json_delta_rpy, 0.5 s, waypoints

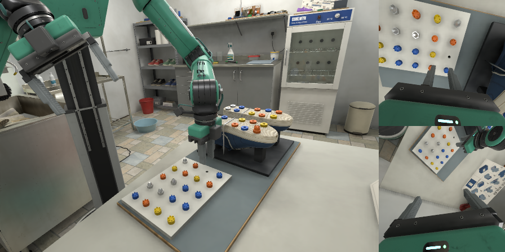R 517 12 365, 31 36 -88, 15 90 42, 110. L 480 301 100, -1 0 -100, -37 93 0, 32. Base. Camera 952 8 439, -82 42 -38, 48 88 -7

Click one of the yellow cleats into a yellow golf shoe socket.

{"right": {"position": {"x": 0.0, "y": -0.2, "z": -0.1}}, "left": {"position": {"x": -4.9, "y": -38.1, "z": -42.9}, "rotation": {"roll": -0.1, "pitch": -0.2, "yaw": 0.0}}, "base": {"forward": -0.1, "left": 0.1, "turn_left": 0.0}}
